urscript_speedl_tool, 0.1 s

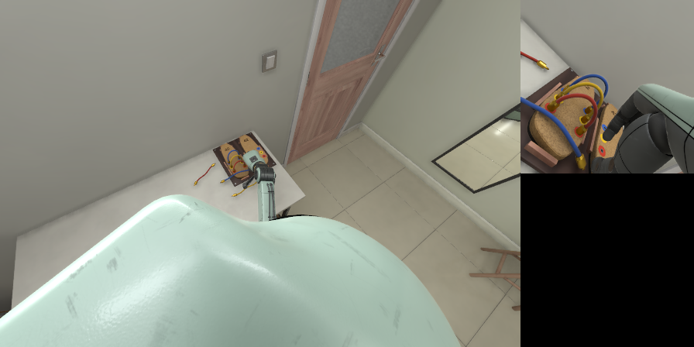R -46 814 522, 4 94 33, -48 -27 83, 15, tips 19 32 148, 20 80 150, 8 53 89, -14 48 80. Base. Head 43 60. Camera 1721, 0 87 50, 100 0 0

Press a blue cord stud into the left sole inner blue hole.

speedl(in_tool([0.000, 0.000, 0.000, 0.00, 0.00, 0.00]), a=5)
rq_move(225)
set_thumb([0.005, 0.027, -0.005])
set_index([0.006, -0.023, -0.005])
set_middle([0.000, 0.000, 0.000])
set_ring([0.000, 0.000, 0.000])
set_base([0.000, 0.000, 0.00])
set_head([0.00, 0.00])
